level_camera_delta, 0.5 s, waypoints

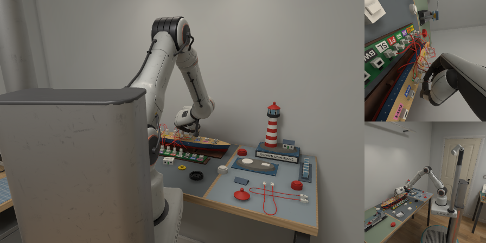R 37 443 1284, 30 69 66, -89 -5 45, 0, tips 23 54 155, 26 78 158, 9 62 100, -14 57 90, -30 56 80. Base. Camera 534, -1 29 96, 100 2 0

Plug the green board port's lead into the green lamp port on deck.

R501511498499500500500t504519490i504480488m500500492r500501492l500502494 B500500500
